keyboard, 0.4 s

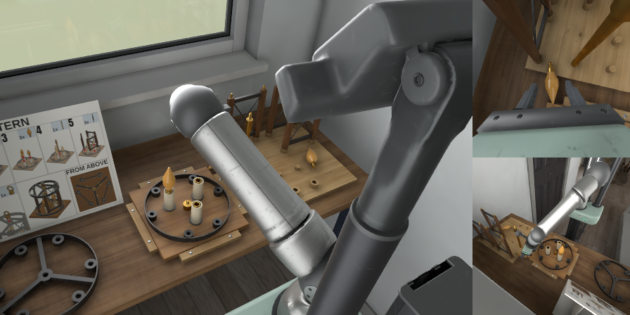R 27 896 1009, 31 89 35, 75 0 -66, 56. Camera 1719, 6 67 74, 100 -10 0

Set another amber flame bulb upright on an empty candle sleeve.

> d5 f24 w5 i2 l2
